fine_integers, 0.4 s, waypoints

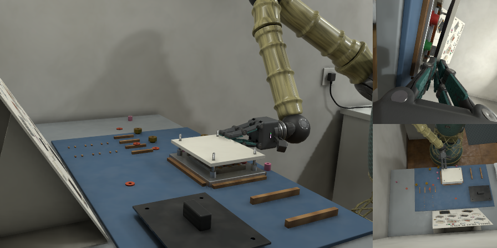R 706 67 56, 96 30 -1, 1 0 100, 8. Base. Camera 1013 1026 342, -19 -95 -24, -98 19 3
70608,6721,5622,10657,14346,14261,762,0,0,0

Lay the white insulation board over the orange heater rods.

70603,6683,4240,10664,14298,14287,6,-5,0,1
